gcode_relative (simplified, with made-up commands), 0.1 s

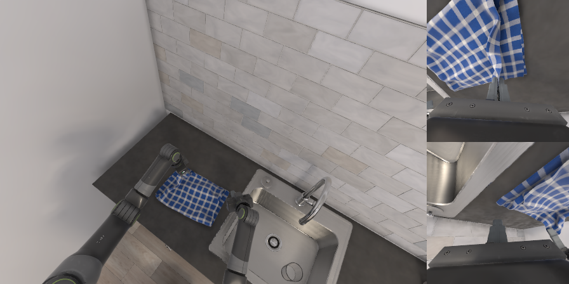R 720 67 255, 49 54 -68, -74 67 0, 0. L 675 328 258, 19 -16 -97, 38 92 -7, 2. Camera 313 -25 1267, 49 28 -83, 56 -83 6

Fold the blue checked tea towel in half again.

T1 G91 G1 X0.0 Y0.0 Z0.0 A0.0 B0.0 C0.0 S0.2
T2 G91 G1 X4.5 Y5.6 Z-6.3 A-1.4 B0.7 C3.6 S4.7
